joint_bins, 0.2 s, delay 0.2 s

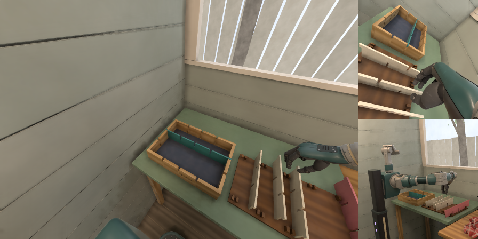R joints 99 62 -105 89 127 -62 -61, 538 -223 133, -1 1 -100, 21 98 1, 18, tips 15 30 125, 24 63 126, 6 63 125, -10 40 66, -22 39 60. Torso joints 662. Base. Camera 125 39 571, 64 39 -67, 52 -86 0

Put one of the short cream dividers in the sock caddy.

121 127 130 120 130 123 113 47 128 128 128 128 128 128 128 128 128 128 128 128 128 128 128 128 128 128 128
